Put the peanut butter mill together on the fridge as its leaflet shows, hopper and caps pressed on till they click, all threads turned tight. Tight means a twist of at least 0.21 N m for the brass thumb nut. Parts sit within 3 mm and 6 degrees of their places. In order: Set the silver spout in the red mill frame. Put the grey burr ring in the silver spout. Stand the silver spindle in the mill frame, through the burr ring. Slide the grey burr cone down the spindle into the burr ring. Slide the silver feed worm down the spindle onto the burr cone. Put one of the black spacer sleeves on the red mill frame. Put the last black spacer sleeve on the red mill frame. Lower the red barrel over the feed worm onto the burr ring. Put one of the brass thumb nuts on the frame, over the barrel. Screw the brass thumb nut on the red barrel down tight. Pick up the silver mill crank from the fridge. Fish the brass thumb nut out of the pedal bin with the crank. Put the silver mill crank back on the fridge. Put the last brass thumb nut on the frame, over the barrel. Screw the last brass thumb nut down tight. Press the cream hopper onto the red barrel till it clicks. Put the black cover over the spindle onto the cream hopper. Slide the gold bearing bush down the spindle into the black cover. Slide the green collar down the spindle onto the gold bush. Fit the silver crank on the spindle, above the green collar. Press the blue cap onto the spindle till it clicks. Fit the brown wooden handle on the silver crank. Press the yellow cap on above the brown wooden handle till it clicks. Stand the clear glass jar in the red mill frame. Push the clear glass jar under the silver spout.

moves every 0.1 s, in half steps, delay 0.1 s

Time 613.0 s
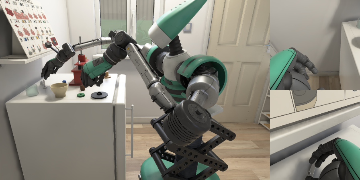C521 R369580504459585467437500577024t515527625i524566625m506566625r490540566l479539560e475527548 L458559418483591539593501538018t515477624i515430626m507457574r490460566l478461560e533562352

R493538495
R496524498
hold
hold
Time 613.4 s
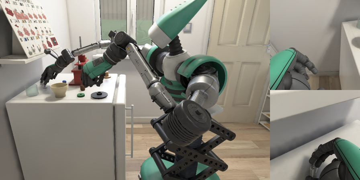C521 R368587504459585466436500577024t515527625i524566625m506566625r490540566l479539560e474529547 L458559418483591539593501538018t515477624i515430626m507457574r490460566l478461560e533562352

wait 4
R503498500
hold
hold
hold
